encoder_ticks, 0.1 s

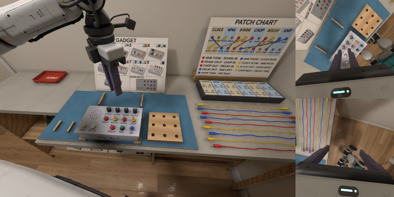R joints 164 79 -129 117 -62 115 -70, 300 -386 254, 0 0 -100, -94 -33 0, 128. L joints 103 51 -79 108 -76 106 -151, 416 231 192, 0 -1 -100, -52 -86 0, 26. Torso joints 305. Base. Camera 148 24 457, 68 21 -70, 30 -95 0
3915,2949,584,3377,1338,3357,1255,128,3217,2630,1144,3277,1189,3256,326,26,305,0,0,2048

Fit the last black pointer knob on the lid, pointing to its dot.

3915,2948,584,3377,1337,3357,1255,128,3224,2702,1162,3283,1195,3292,264,26,305,0,0,2048
